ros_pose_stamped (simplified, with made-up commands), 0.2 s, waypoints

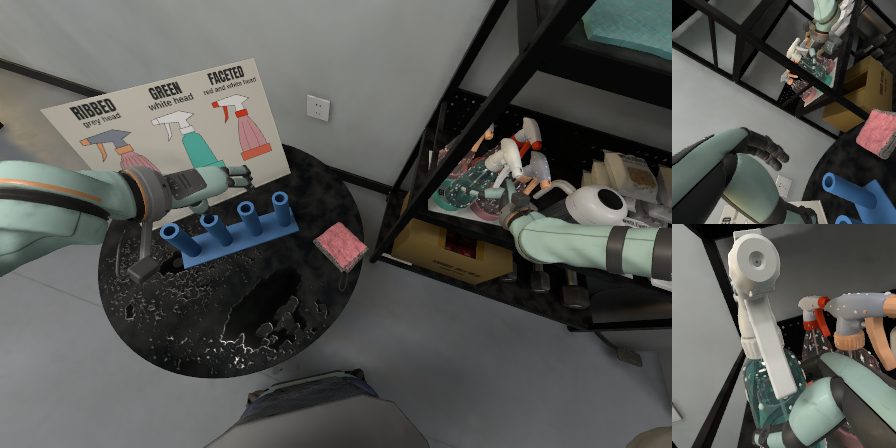R 606 -437 195, 71 49 -50, 57 -82 0, 48, tips 13 10 105, 17 68 105, 3 73 105. L 569 81 275, 30 -14 -94, -44 86 -27, 55, tips 13 -6 104, 18 -73 105, 3 -73 106. Base. Head -12 34. Camera 335 -19 635, 41 -16 -90, -17 -98 10
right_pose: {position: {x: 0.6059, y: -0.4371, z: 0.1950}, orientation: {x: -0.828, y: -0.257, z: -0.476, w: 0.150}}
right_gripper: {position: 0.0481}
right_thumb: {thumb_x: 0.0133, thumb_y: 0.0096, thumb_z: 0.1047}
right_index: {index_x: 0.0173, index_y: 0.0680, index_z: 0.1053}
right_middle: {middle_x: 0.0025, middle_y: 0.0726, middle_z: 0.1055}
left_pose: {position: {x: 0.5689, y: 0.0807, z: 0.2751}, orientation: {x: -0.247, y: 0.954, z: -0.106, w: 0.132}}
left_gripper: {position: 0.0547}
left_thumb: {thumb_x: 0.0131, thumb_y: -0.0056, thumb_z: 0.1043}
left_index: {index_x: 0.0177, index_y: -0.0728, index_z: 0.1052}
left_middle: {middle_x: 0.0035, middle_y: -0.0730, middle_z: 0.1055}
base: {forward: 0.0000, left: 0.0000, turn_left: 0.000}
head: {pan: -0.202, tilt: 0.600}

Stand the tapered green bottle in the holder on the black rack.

right_pose: {position: {x: 0.6286, y: -0.4416, z: 0.1950}, orientation: {x: -0.828, y: -0.251, z: -0.480, w: 0.145}}
right_gripper: {position: 0.0340}
right_thumb: {thumb_x: 0.0172, thumb_y: 0.0507, thumb_z: 0.0905}
right_index: {index_x: 0.0169, index_y: 0.0428, index_z: 0.0992}
right_middle: {middle_x: 0.0030, middle_y: 0.0570, middle_z: 0.1025}
left_pose: {position: {x: 0.5686, y: 0.0804, z: 0.2746}, orientation: {x: -0.243, y: 0.955, z: -0.105, w: 0.132}}
left_gripper: {position: 0.0550}
left_thumb: {thumb_x: 0.0131, thumb_y: -0.0055, thumb_z: 0.1044}
left_middle: {middle_x: 0.0030, middle_y: -0.0734, middle_z: 0.1047}
base: {forward: 0.0004, left: -0.0007, turn_left: 0.001}
head: {pan: -0.197, tilt: 0.600}
